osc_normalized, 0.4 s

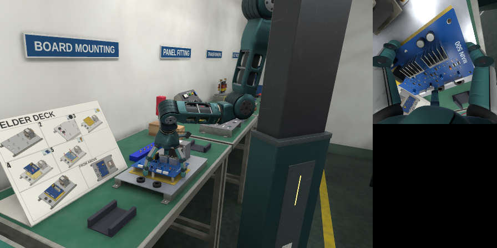R 181 280 847, -1 2 -100, -91 41 2, 141, tips 0 -83 152, 63 37 155, -70 40 153. Base. Camera -623 646 1270, 84 -47 -27, -47 -88 6

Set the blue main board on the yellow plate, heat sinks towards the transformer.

[0.000, 0.001, -0.010, 0.000, 0.000, 0.000, -0.98, 0.019, -0.117, -0.023, 0.035, 0.046, -0.004, -0.114, 0.131, -0.028, 0.000, 0.000, 0.000]
